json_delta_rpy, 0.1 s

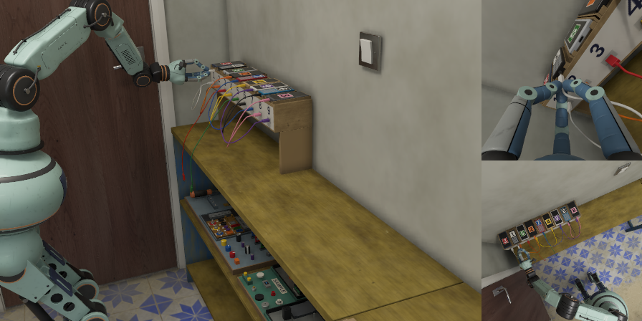R 677 364 1001, 100 -2 -10, -10 0 -100, 0, tips 0 -8 147, 8 5 148, -5 3 147. Base. Camera -34 -1595 1460, 37 85 -37, 91 -41 -5

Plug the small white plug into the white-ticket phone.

{"arm": {"position": {"x": 1.2, "y": 0.3, "z": -0.2}}}
